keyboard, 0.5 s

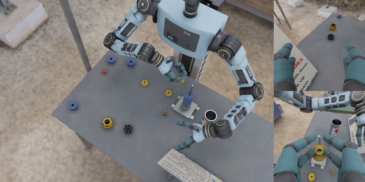R 189 1145 660, 80 50 -34, -39 0 -92, 13, tips 19 -14 130, 19 15 130, -19 17 131, -19 -17 131. L 165 1255 389, -87 50 3, 4 0 100, 112, tips 19 66 131, 19 -66 131, -19 -66 131, -19 66 131. Base. Camera 1477, -3 89 45, 100 3 0

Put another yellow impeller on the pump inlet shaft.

R> d24 f1 s9 x1
